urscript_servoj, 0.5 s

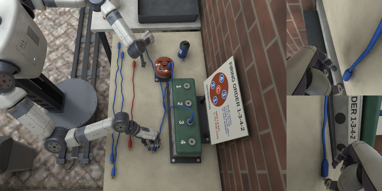R joints 31 33 -20 86 1 -61 -12, 683 -428 32, 24 -67 -70, 96 29 5, 17, tips 15 24 124, 15 70 125, 7 43 74, -10 40 66, -22 40 59. L joints 82 10 -108 62 44 -105 63, 635 209 36, -32 69 -64, -91 -43 0, 17, tips 15 -24 124, 15 -69 126, 6 -43 74, -10 -40 66, -22 -39 59. Torso joints 622. Base. Camera 666 -543 1031, -3 36 -93, 100 0 -3
servoj([0.5374, 0.5771, -0.3500, 1.4954, 0.0154, -1.0658, -0.2047]) # right
rq_move(209) # right
set_thumb([0.015, 0.024, 0.124]) # right
set_index([0.015, 0.070, 0.125]) # right
set_middle([0.007, 0.043, 0.074]) # right
set_ring([-0.010, 0.040, 0.066]) # right
set_little([-0.022, 0.040, 0.059]) # right
servoj([1.4249, 0.1742, -1.8866, 1.0837, 0.7688, -1.8335, 1.1057]) # left
rq_move(210) # left
set_thumb([0.015, -0.024, 0.124]) # left
set_index([0.015, -0.069, 0.126]) # left
set_middle([0.006, -0.043, 0.074]) # left
set_ring([-0.010, -0.040, 0.066]) # left
set_little([-0.022, -0.039, 0.059]) # left
set_torso([0.622])
set_base([0.000, 0.000, 0.0000])

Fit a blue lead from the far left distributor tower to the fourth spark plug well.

servoj([0.6094, 0.4883, -0.3955, 1.4213, -0.1941, -1.2048, -0.1198]) # right
set_index([0.015, 0.069, 0.125]) # right
set_ring([-0.010, 0.040, 0.065]) # right
servoj([1.4249, 0.1743, -1.8865, 1.0845, 0.7688, -1.8340, 1.1063]) # left
set_thumb([0.015, -0.025, 0.124]) # left
set_index([0.015, -0.069, 0.125]) # left
set_middle([0.006, -0.044, 0.075]) # left
set_little([-0.021, -0.039, 0.059]) # left
set_base([0.000, 0.000, -0.0003])
